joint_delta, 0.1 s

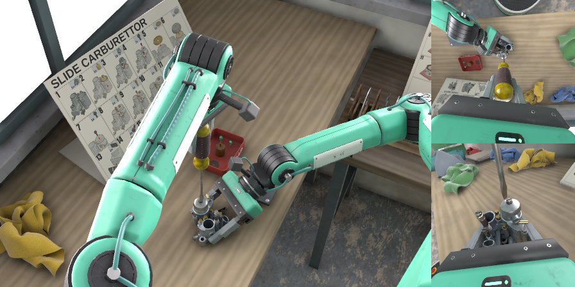R joints 57 51 -73 117 -104 29 -10, 558 -61 20, 34 81 -47, 92 -39 0, 75. L joints 114 7 -88 79 107 -98 -110, 576 -70 286, 10 1 -100, 6 100 1, 31. Torso joints 504. Base. Camera 139 433 1053, 40 -51 -76, -79 -61 -1

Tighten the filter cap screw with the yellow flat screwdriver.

R500500500501493501502490 L521489471486522497749469 B500500500
